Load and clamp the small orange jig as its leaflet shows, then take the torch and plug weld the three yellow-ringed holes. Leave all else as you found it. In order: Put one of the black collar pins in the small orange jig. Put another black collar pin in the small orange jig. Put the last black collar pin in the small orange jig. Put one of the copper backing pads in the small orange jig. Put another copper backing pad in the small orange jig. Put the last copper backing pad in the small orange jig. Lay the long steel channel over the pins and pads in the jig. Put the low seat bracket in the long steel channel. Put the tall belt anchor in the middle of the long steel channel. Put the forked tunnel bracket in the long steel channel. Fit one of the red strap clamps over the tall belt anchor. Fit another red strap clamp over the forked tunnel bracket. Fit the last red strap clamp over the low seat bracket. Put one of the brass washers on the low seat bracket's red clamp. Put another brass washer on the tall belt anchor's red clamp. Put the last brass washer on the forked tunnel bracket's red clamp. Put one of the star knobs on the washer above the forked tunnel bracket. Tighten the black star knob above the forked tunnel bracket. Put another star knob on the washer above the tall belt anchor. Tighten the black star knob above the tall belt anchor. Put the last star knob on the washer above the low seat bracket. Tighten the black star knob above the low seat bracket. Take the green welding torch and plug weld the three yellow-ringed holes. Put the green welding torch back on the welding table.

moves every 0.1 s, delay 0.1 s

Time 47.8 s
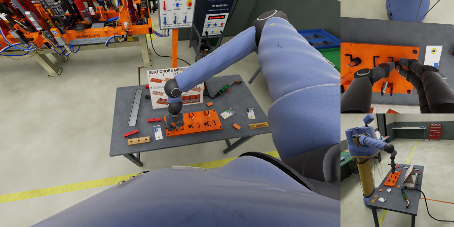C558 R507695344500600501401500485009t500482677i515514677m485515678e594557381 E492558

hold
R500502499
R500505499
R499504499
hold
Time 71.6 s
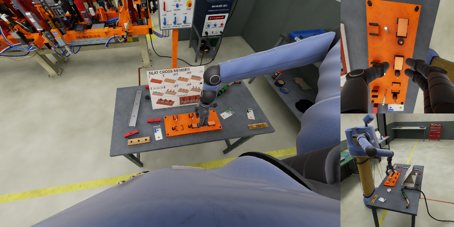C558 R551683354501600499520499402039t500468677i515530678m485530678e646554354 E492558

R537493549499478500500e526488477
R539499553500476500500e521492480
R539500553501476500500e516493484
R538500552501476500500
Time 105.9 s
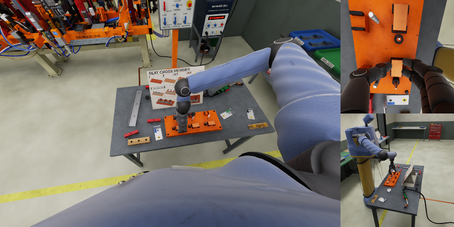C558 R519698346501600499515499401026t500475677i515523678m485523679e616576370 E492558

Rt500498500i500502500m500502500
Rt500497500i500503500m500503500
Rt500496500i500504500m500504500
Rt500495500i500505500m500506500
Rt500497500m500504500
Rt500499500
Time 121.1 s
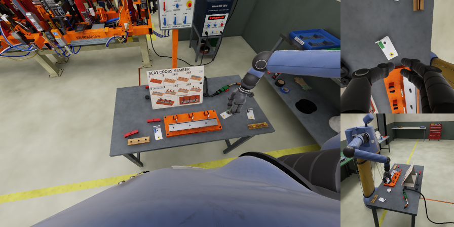C558 R609681373495599491495490401015t500481675i515519677m485519677e680547312 E492558

R561497521498502498500t500496502m500502501e506500490
R561496521498502498500e503500495
R560496520498503498500e501500499
R560498520498503497500e497499506
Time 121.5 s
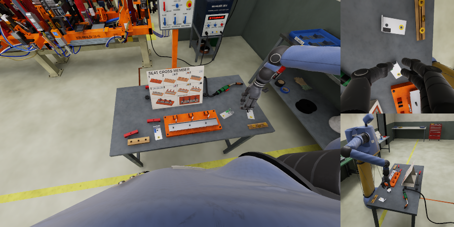C558 R635680381496599487491487401019t500478676i515520678m485520678e683547306 E492558

R556502519499502497500e494500510
R542512515499501498500
R526522509500501498500
R510524503
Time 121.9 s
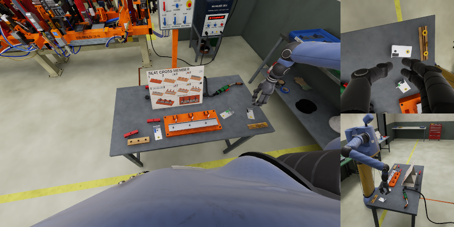C558 R658682389497599484488484402019t500478676i515520678m485520678e682547308 E492558

R502518500
R498509499
hold
R499499499500500500500
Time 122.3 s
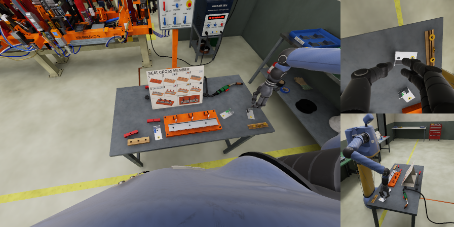C558 R661690390498599484487484402019t500478676i515520678m485520678e680549311 E492558

R499498499
hold
hold
R500506498
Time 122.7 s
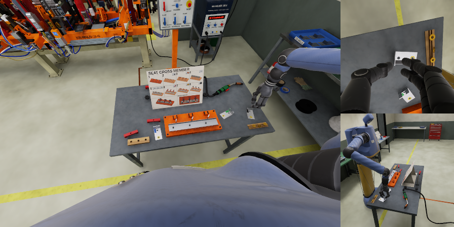C558 R661691390498599484487484402019t500478676i515520678m485520678e680549311 E492558

R501514497500501500500
R501518498
R500516499
R499516499e496514505
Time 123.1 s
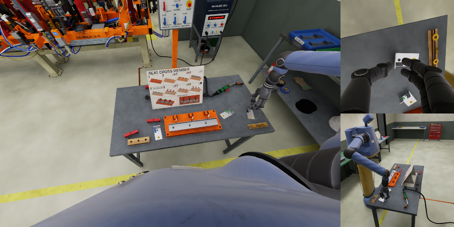C558 R662696390498599484486484402019t500478676i515520678m485520678e679551313 E492558

R499515499e496513505
R499514498
R498510499
R498505499
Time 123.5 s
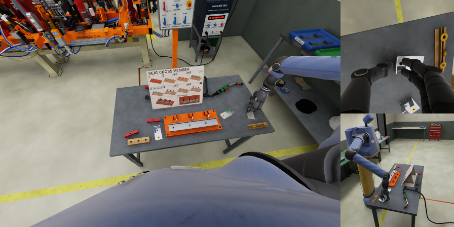C558 R662703390498599484486484402019t500478676i515520678m485520678e678555315 E492558

hold
hold
Rt500503500i500496500m500496500
hold
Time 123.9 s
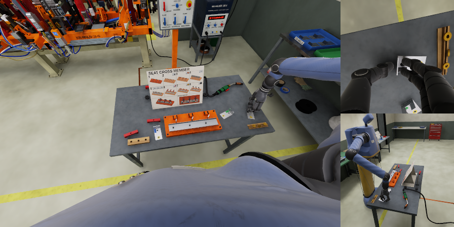C558 R662704390498599485486484402018t500479676i515520678m485520678e678555315 E492558

R499500498500500500500t500503500i500496500m500496500
Rt500503501i500495500m500496500
Rm500496500
Rt500503501i500495500m500496500
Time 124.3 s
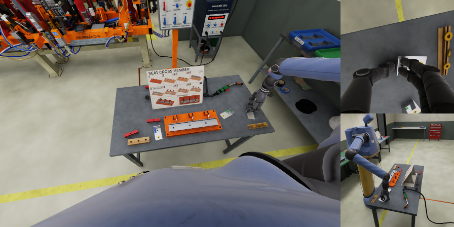C558 R662705390498599485486485402010t500483676i515516678m485516678e678555315 E492558

Rt500504500i500495500m500496500
Rt500504500i500495500m500496500
Rt500504500i500495500m500496500
Rt500499501i500499500m500501500
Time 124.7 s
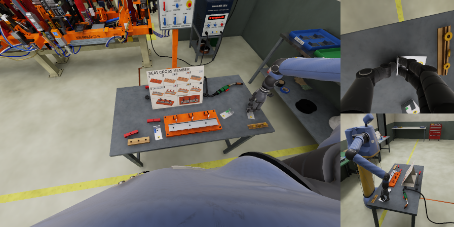C558 R662705390498599485486485402001t500488676i515511678m485512678e678555315 E492558

Rt500506497i500494497m500495497
Rt500513493i500489494m500490495
Rt500518490i500485492m500485493
Rt500517491i500486493m500486494
Ri500486494
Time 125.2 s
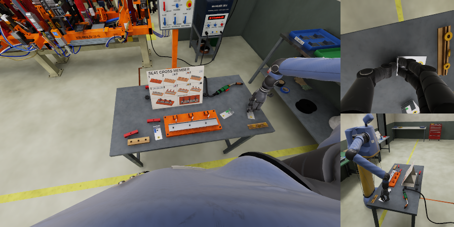C558 R662705390498599485486484402000t500490675i515509677m485510677e678556315 E492558

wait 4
R499497499
hold
hold
hold
R499486499
R497473497500499500500
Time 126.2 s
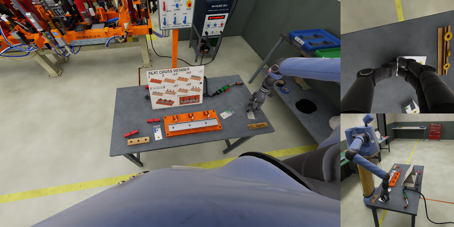C558 R662705390498599485486484402000t500490675i515509677m485510677e678555315 E492558

R485466490501495500500
R471468481501490500500
R456477473501485500500
R446488469501481499500e503496493
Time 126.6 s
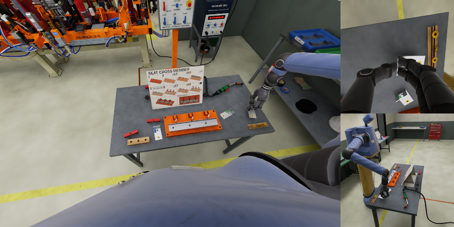C558 R656693386499599486493486401000t500490675i515509677m485510677e681552308 E492558

R442495466501480499500e500497501
R441495465501480500500
R442495464500479500500
R442495464500479500500
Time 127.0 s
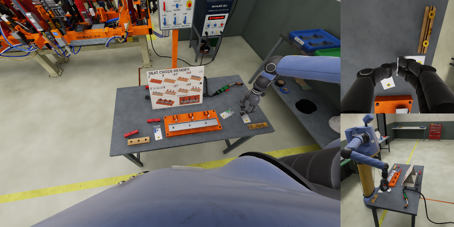C558 R633690373504599489521489403000t500490675i515509677m485510677e683551306 E492558

R441495465500480500500e490501519
R440495465500480499500e487499526
R440495466500479499500e483499532
R440495467499479499500
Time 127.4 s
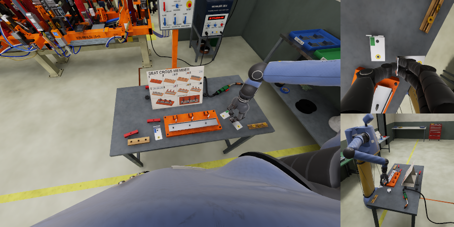C558 R609689359508599492549489413000t500490675i515509677m485510677e679551314 E492558

R439495471499479499500
R437495476499479498500e461504556
R439495483499481498500e453502559
R442494490498482498500
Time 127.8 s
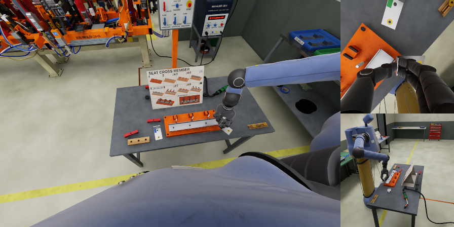C558 R584687347513599496573488433000t500490675i515509677m485510677e665552334 E492558

R443495494498483498500e447510551
R443496496499483498500
R444495497499483498500
R444494498498483498500
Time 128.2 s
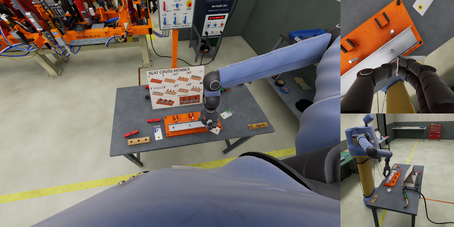C558 R560685344517599498587484453000t500490675i515509677m485510677e641555357 E492558

R443496498498483498500
R442496498498483497500e429503535
R442495499498483497500e426501530
R441495499498482497500e427498526
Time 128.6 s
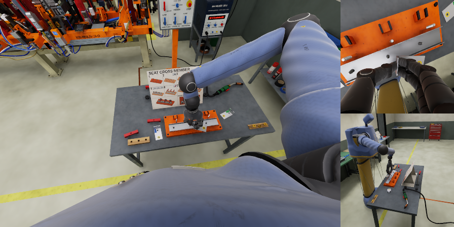C558 R537684344520598500595480477000t500490675i515509677m485510677e611557375 E492558

R440496498498482497500
R442496498498483497500e427495516
R448498498498485498500e428481511
R460503498499488498500
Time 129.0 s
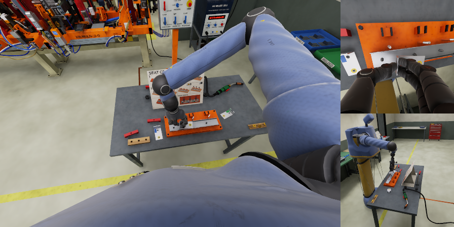C558 R513683344524597502597476503000t500490675i515509677m485510677e579556384 E492558

R478509499500493499500
R493512499
R500507500
hold
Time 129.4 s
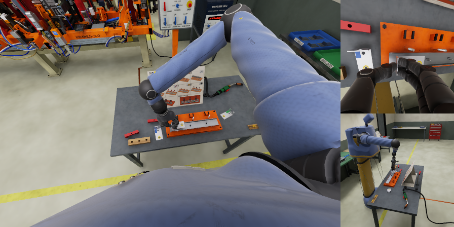C558 R503687344526596504595474514000t500490675i515509677m485510677e563555386 E492558

R499498499500500500500
hold
hold
hold
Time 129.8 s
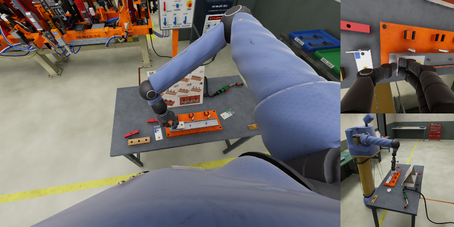C558 R502688344526597504596474514000t500490675i515509677m485510677e563556385 E492558

hold
hold
hold
R499499498
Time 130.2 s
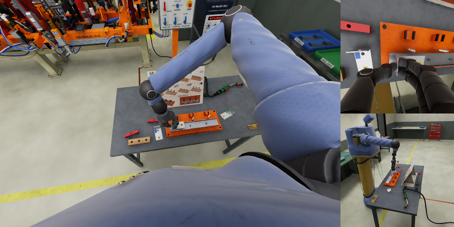C558 R502688344526597504596474514000t500490675i515509677m485510677e563556386 E492558

R499500498
hold
hold
hold
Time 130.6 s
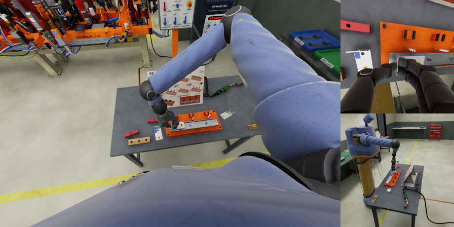C558 R502688344526597504596474514000t500490675i515509677m485510677e563556386 E492558

R498501499500500497500
R497504499500501494500
R497506499500501495500
R497506499
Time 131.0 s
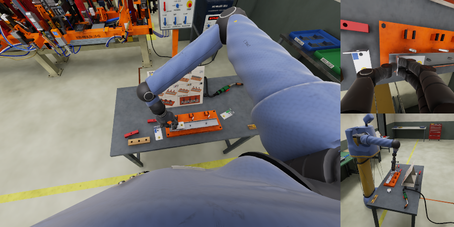C558 R502689344530595503594470513000t500490675i515509677m485510677e559557386 E492558

R500506499500500500500
R501506499500500502500
R501505500499500504500e489459502
R501505500499500506500e498459503
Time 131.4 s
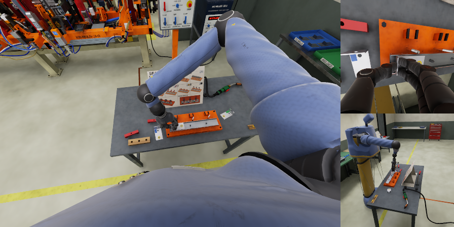C558 R502693343529596503595471513000t500490675i515509677m485510677e558559385 E492558

R499503500499500506500e512480501
R501504498499500505500
hold
hold
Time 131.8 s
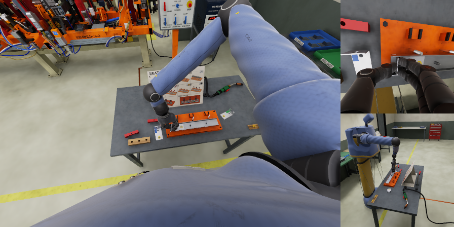C558 R503695344522598502597478514000t500490675i515510678m485510677e559550386 E492558

hold
hold
hold
R499500499
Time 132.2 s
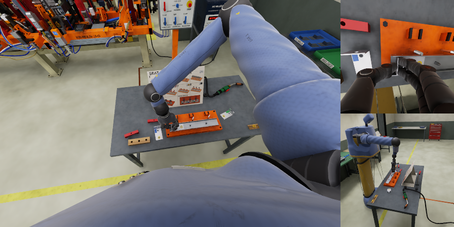C558 R502695344522598502597478514000t500490675i515510678m485510677e560550386 E492558

R499500499
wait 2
Rt500508497i500492497m500493498
R499500499t500499500i500499500m500499500
Rt500498500i500501500m500501500
Rt500497500i500503500m500502500
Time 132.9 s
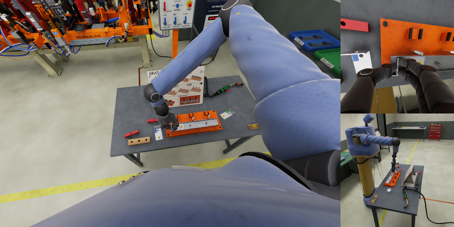C558 R502695344522598502597478514000t500489675i515511678m485511678e560550386 E492558

Rt500497500m500503499
hold
Rt500497501i500501500
Rt500497501i500501500
Rt500496501
hold
Rt500496502
Rt500496502
Rt500495502
R499494499500501501500t500488503i500506500m500505501
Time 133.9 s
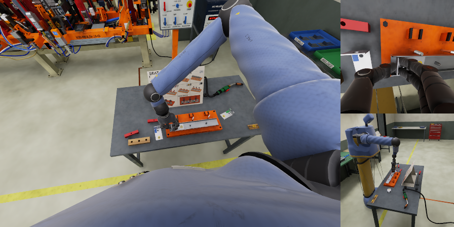C558 R502695344522598502597478514004t500487674i515514678m485514677e560550386 E492558

R499484499t500485503m500506501
R495479499501507501500t500491502i500506500
R488482500502519502500t500499500
R482489501502529503500t500503499
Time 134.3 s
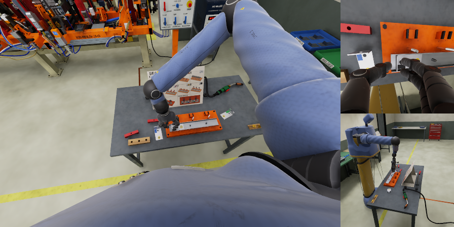C558 R501689344520598501598480506022t500475677i515519678m485519678e561546386 E492558

R480494502502534503500m500501500
R478497502502535503500t500502500e509508500
R478498502501536503500e508509500
R478498501501536502500
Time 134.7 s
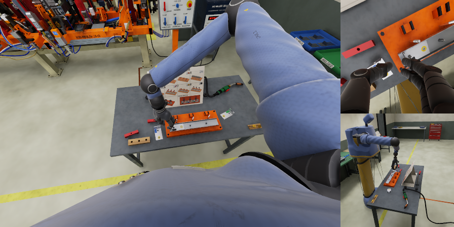C558 R492687345515599495590485458020t500478676i515520678m485520678e564548386 E492558

R479498501500536502500
R478498502500536502500
R479498502499536501500
R480500502499534500500
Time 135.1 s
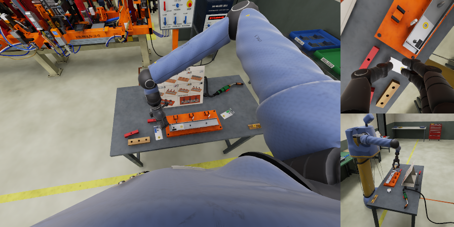C558 R484686346508599489557486419020t500478677i515520678m485521678e567553385 E492558

R482503502499530500500e504512499
R487507500499521500500e502511499
R493511499499510500500e503512499
R497510499500503500500e503512499
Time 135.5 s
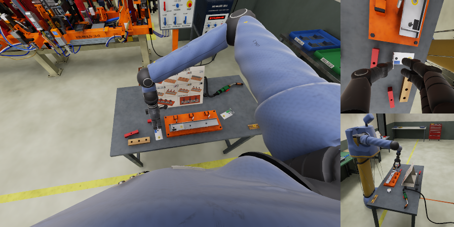C558 R477689346504599485523484404020t500478677i515520678m485521678e568558385 E492558

R499505499e502507499
Re502501500
hold
hold
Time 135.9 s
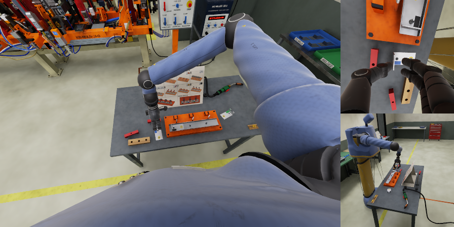C558 R477691347504599485522484404020t500478677i515520678m485521678e568561385 E492558

hold
hold
R499509499
R498519499500501500500
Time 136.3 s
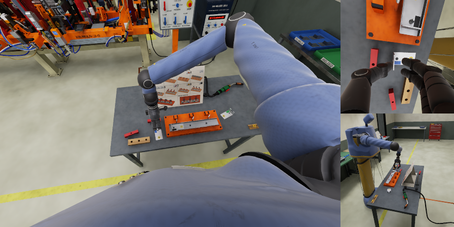C558 R477691347504599485522484404020t500478677i515520678m485521678e568560385 E492558

R499524499
R499522500
R499520499
R499516499
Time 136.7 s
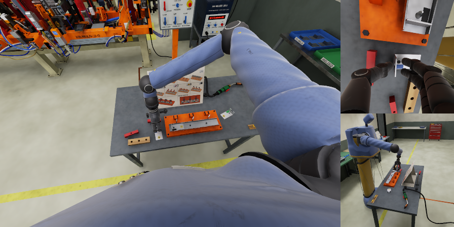C558 R477701346504599484521484404020t500478677i515520678m485521678e567567384 E492558

R500509499
hold
hold
Rt500504500i500495500m500495500
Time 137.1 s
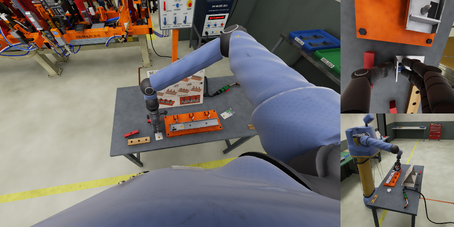C558 R477704347503599485521484403019t500479676i515520678m485521678e566570384 E492558

hold
Rt500504500
Rt500504500i500495500m500495500
Rt500499500i500495500m500495500
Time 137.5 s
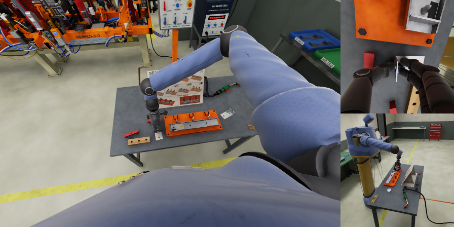C558 R477704347503599485521484403011t500482676i515516678m485516678e566570384 E492558

Rt500499500i500495500m500495500
Ri500495500m500495500
Ri500495500m500495500
Rt500501500i500499500m500499500
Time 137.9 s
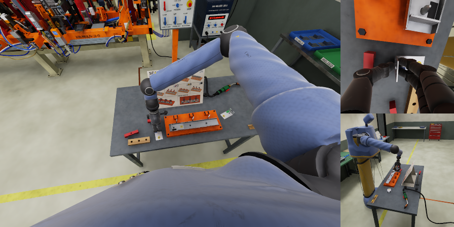C558 R477704347503599485521484403005t500482676i515510678m485510678e566570384 E492558

Rt500506498i500497498m500497498
Rt500513495i500492496m500492496
Rt500519492i500487494m500487494
Rt500518492i500487494m500487494
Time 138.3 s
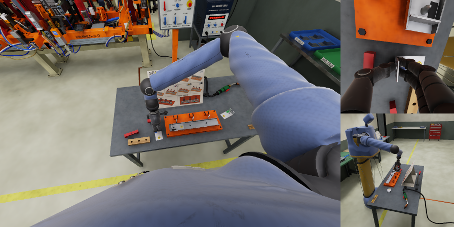C558 R477704347503599485521484403000t500486675i515507677m485507677e566571384 E492558

Ri500487494m500487494
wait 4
R499498499
hold
hold
hold
R500487499
R500473499500499500500
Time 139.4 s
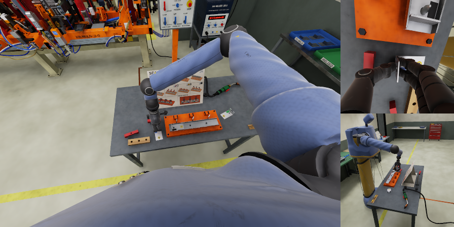C558 R477704347503599485521484403000t500487675i515507677m485507677e566570384 E492558

R502461499500497500500e507471503
R508456499501493500500e509464503
R521459500501483499500
R534468499501473499500
